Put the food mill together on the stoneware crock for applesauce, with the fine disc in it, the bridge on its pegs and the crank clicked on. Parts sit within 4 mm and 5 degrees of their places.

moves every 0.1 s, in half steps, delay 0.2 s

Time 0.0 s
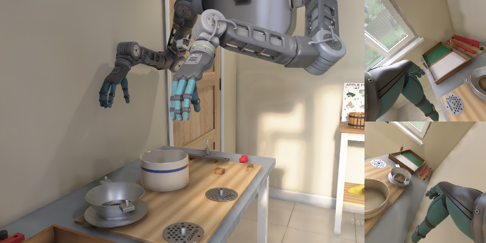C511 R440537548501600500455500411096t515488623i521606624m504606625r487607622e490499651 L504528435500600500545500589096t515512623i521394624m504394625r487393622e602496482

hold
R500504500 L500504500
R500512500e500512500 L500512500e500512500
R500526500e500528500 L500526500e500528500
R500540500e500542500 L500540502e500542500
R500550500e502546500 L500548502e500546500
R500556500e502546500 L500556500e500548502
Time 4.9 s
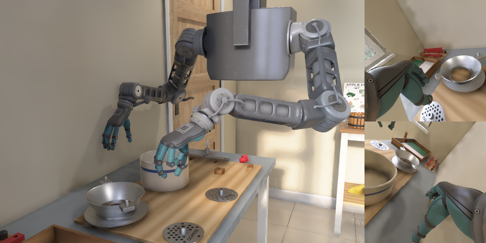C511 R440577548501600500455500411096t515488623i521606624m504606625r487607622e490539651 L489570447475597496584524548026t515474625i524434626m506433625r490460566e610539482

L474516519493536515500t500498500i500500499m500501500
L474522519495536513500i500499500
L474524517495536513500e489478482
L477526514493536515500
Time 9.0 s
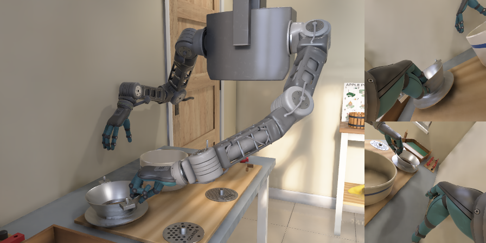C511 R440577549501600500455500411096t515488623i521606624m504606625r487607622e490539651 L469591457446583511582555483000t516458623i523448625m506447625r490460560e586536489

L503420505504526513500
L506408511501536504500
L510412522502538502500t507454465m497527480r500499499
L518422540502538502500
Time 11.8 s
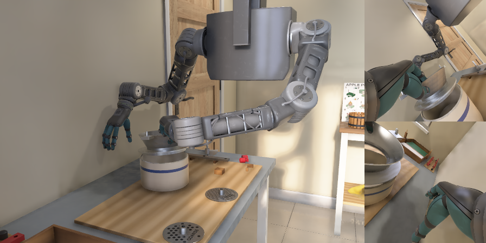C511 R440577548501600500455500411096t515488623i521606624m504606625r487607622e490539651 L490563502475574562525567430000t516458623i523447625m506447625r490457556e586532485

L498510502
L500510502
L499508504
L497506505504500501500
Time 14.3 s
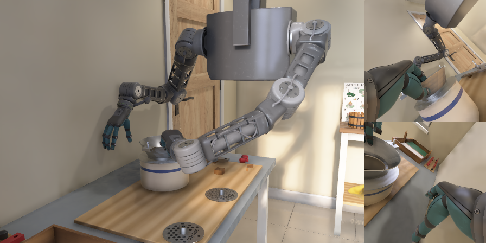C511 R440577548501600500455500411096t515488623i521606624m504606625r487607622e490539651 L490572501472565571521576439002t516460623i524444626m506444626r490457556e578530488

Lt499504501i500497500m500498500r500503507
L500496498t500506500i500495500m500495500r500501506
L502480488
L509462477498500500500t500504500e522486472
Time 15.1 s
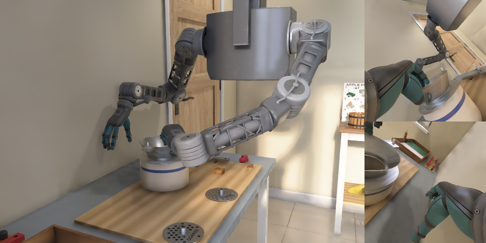C511 R440577548501600500455500411096t515488623i521606624m504606625r487607622e490539651 L493564496472568568523573436024t515473624i524434625m506433625r490460566e586528481

L580494488473492484500
L583508494471492484500e609486463
L582524498469492482500
L578534499469492482500
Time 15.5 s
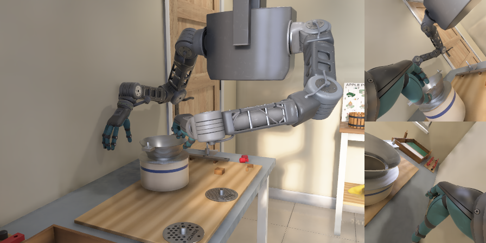C511 R441577548501600500455500411096t515488623i521606624m504606625r487607622e490539651 L505561492476581554533559426028t515474624i524432625m506432625r490460566e608527472

L571548502469492483500
L562558504469492483500
L553566502469490482500
L542572502469490482500e533488497
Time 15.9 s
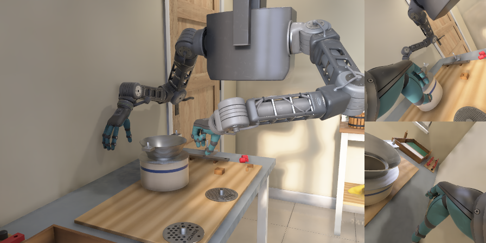C511 R440577548501600500455500411096t515488623i521606624m504606625r487607622e490539651 L522571491485594530545533417028t515475624i524432625m506431625r490460566e624524470

L530576504471492484500e517492497
L520576504473492484500
L509564504476494487500
L503548505482496490500
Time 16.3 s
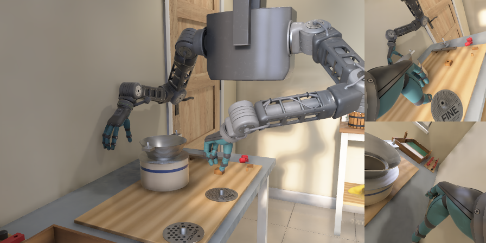C511 R440577548501600500455500411096t515488623i521606624m504606625r487607622e490539651 L529585491494599511552513416028t515475624i524432625m506431625r490460566e629522469

L500524502
L500508500496498497500
L500500498
hold
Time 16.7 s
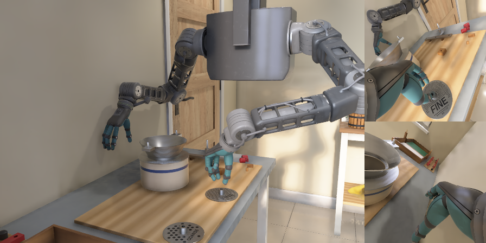C511 R440577549501600500455500411096t515488623i521606624m504606625r487607622e490539651 L530593491500600501555501416028t515475624i524432625m506431625r490460566e627523469

hold
L502508498
L503522495
L503532495500502500500
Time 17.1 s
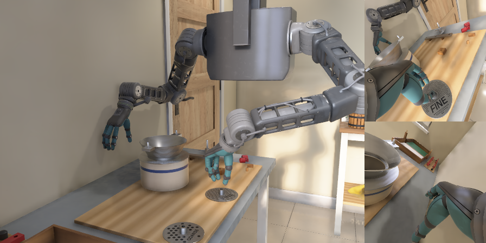C511 R440577548501600500455500411096t515488623i521606624m504606625r487607622e490539651 L530593491500600500555500417028t515475624i524432625m506431625r490460566e627523470

L501536496
L500532498
L500524500
L500514500
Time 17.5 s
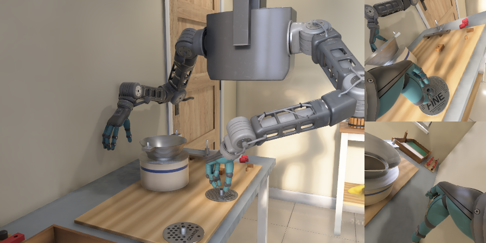C511 R440577549501600500455500411096t515488623i521606624m504606625r487607622e490539651 L530601490500600501554501416028t515475624i524432625m506431625r490460566e626526471

L500506500
hold
Lt500499500m500501500
Lt500495500i500510500m500505500
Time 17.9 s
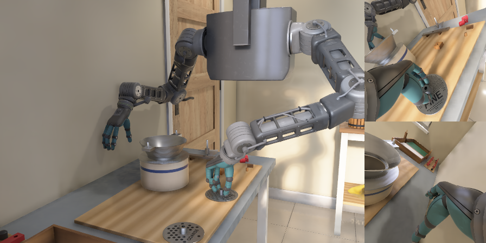C511 R440577548501600500455500411096t515488623i521606624m504606625r487607622e490539651 L530602490500600500554500416028t515475624i524432625m506431625r490460566e626527472

hold
Lt500496500i500505500m500505500
Lt500496500i500502500m500505500
Lt500500499m500501500
Lt501494498i499504499m500502499r500500499
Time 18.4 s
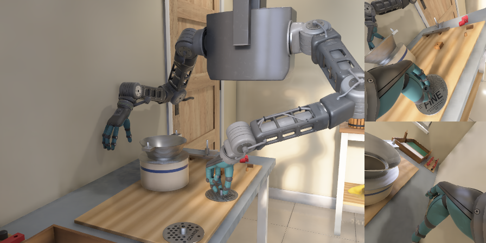C511 R440577548501600500455500411096t515488623i521606624m504606625r487607622e490539651 L530602490500600500554500416016t515470624i524439625m506438625r490460566e626527472

Lt501488496i498507497m500504497r500500497
Lt502484495i498508497m500506497
L500486500t502486496i499508497r500500497
L500462500i499510497r500500497
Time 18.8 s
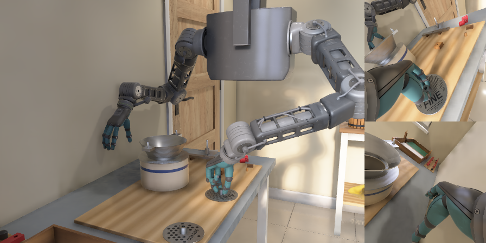C511 R440577548501600500455500411096t515488623i521606624m504606625r487607622e490539651 L530602490500600500554500416013t515468623i524440625m506440624r490460564e626527472

L496432501t502489497i499508498m499503499r500500497e510468482
L491408504t501492498i498507498m499502499r500500497
L482394509t502491498r500499497
L477390514t502489497i498509497m500503499r500499497
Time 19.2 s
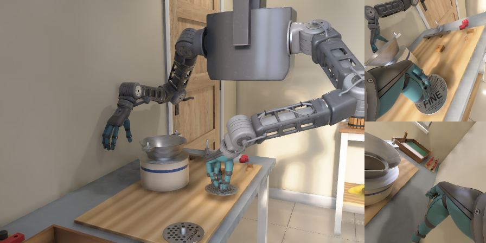C511 R441577549501600500455500411096t515488623i521606624m504606625r487607622e490539651 L530593490500600500554500416012t515467623i524440625m506440624r490460561e627522469

L465394520t502487496m500504499
L456398524t502486496i499510497r500499498e463464482
L445406532i498511496m500505498e448464483
L436412536t502485496r500499499
